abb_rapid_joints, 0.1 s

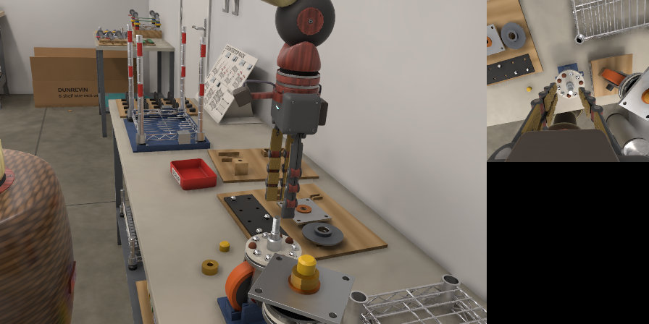R joints 8 8 32 97 0 42 -6, 548 -69 224, 0 0 -100, -3 -100 0, 48. Torso joints 247. Base. Camera 338 -684 542, 20 90 -38, 98 -19 7
MoveAbsJ [7.7,8.2,32.4,97.2,0.1,42.0,-6.0], vmax, fine, tool0;
g_MoveTo 48.3;
Set_torso [246.9];
Set_base [0.0,0.0,0.0];

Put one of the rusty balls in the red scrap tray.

MoveAbsJ [7.8,6.7,32.9,99.0,0.0,41.3,-29.4], vmax, fine, tool0;
g_MoveTo 17.5;
Set_base [0.1,0.0,0.0];
